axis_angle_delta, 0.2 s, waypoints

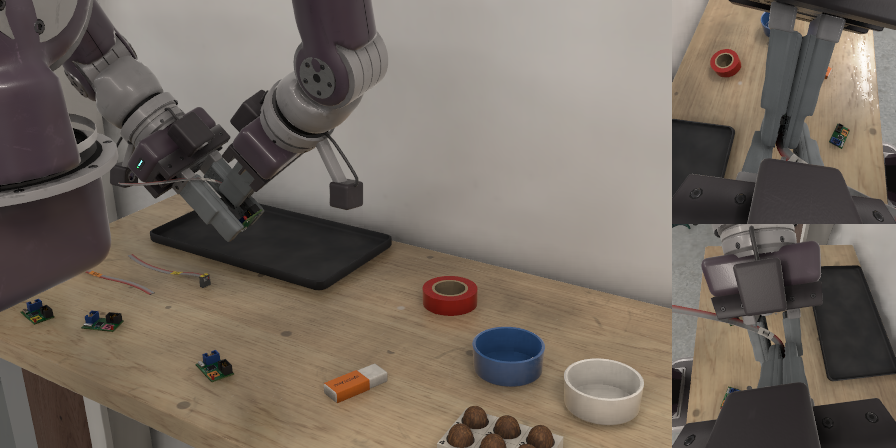R 425 -27 164, 12 72 -68, 98 3 20, 5. L 424 -24 127, 12 -71 -70, -99 0 -16, 24. Camera -226 -653 493, 73 56 -39, 59 -80 -5

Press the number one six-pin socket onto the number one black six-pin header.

right position: 0.1 -0.1 -0.3; rotation: -0.56 -0.53 -0.64 0.2; gripper: 0.0
left position: 0.0 0.0 0.1; rotation: -0.74 -0.45 -0.50 0.2; gripper: 1.4
